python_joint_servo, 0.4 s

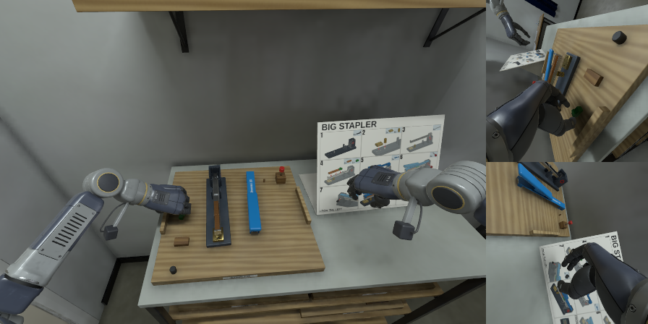R joints 73 93 -95 107 78 -42 -18, 519 -279 153, 32 -27 -91, 64 77 0, 29, tips 15 25 124, 24 69 126, 6 68 125, -10 41 66, -21 39 60. L joints 71 52 -77 92 85 -71 -90, 499 239 58, 46 -2 -89, 4 100 0, 13, tips 15 -27 124, 15 -67 125, 7 -43 73, -10 -40 66, -22 -39 59. Torso joints 561. Base. Camera 117 8 611, 75 7 -66, 10 -100 0
right.servo_j([1.268, 1.618, -1.661, 1.863, 1.354, -0.735, -0.314])
right.gripper.move(0.029)
right.move_thumb(0.015, 0.025, 0.124)
right.move_index(0.024, 0.069, 0.126)
right.move_middle(0.006, 0.068, 0.125)
right.move_ring(-0.010, 0.041, 0.066)
right.move_little(-0.021, 0.039, 0.060)
left.servo_j([1.231, 0.909, -1.336, 1.613, 1.486, -1.247, -1.578])
left.gripper.move(0.013)
left.move_thumb(0.015, -0.027, 0.124)
left.move_index(0.015, -0.067, 0.125)
left.move_middle(0.007, -0.043, 0.073)
left.move_ring(-0.010, -0.040, 0.066)
left.move_little(-0.022, -0.039, 0.059)
torso.move(0.561)
base.move(0.000, 0.000, 0.000)

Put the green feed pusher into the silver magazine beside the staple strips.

right.move_thumb(0.015, 0.024, 0.124)
right.move_ring(-0.010, 0.040, 0.066)
right.move_little(-0.022, 0.039, 0.059)
left.servo_j([1.237, 0.877, -1.353, 1.592, 1.466, -1.231, -1.610])
left.move_index(0.015, -0.066, 0.125)
left.move_middle(0.007, -0.043, 0.074)
left.move_ring(-0.010, -0.040, 0.065)
left.move_little(-0.021, -0.039, 0.059)
